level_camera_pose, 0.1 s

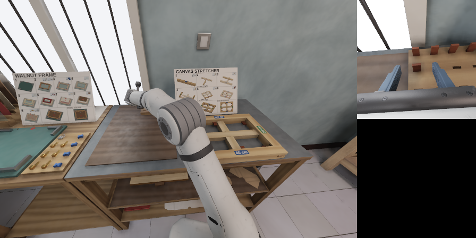R -233 389 701, -7 58 81, 100 -1 9, 63. Base. Camera 461, 0 60 80, 100 0 0
R442597425493558581600499509063 B500500500

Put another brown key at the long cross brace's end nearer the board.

R442599427492558581600500509028
